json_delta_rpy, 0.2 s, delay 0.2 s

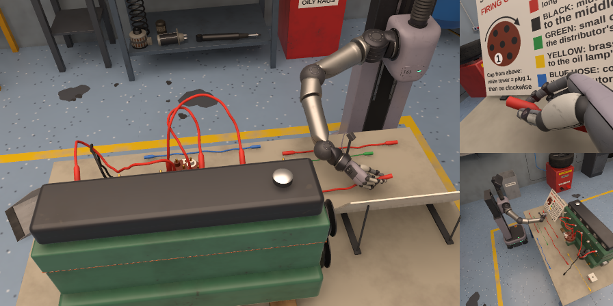R 566 -251 53, -1 93 -36, 100 1 0, 0, tips 19 32 105, 18 54 107, 4 29 63, -8 32 87. Base. Camera 1406 -762 1102, -69 2 -72, 7 100 -4

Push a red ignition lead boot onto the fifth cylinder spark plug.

{"arm": {"position": {"x": -11.1, "y": -15.1, "z": 40.8}, "rotation": {"roll": -3.0, "pitch": 3.5, "yaw": -3.2}}}
